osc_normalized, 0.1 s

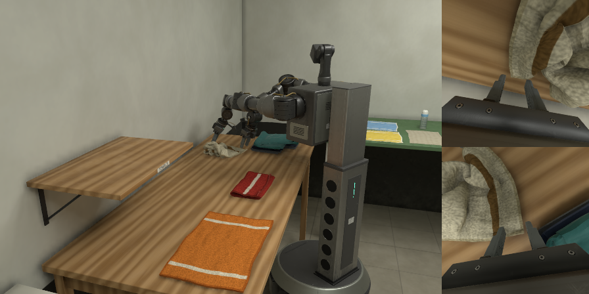R 557 95 45, 36 8 -93, 23 -97 0, 43. L 750 191 48, 34 26 -90, -62 79 0, 41. Base. Camera -1174 1568 765, 76 -57 -31, -60 -80 -2

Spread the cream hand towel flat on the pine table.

[0.000, 0.000, 0.000, 0.000, 0.000, 0.000, 0.21, 0.000, 0.000, 0.000, 0.000, 0.000, 0.000, 0.25, 0.000, 0.000, 0.000]
